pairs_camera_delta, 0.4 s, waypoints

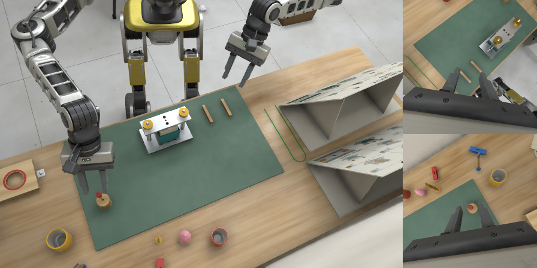R -263 133 819, -1 83 55, -99 7 -14, 36. L 96 -161 960, -33 77 55, -86 -49 16, 44. Base. Camera 959, 10 -45 -89

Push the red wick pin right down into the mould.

R: position x=+0 y=+0 z=+0 | L: position x=+10 y=-4 z=+1 rotation rx=+0.2 ry=-6.0 rz=-9.3 | base forward=+0 left=+0 turn_left=+0.0
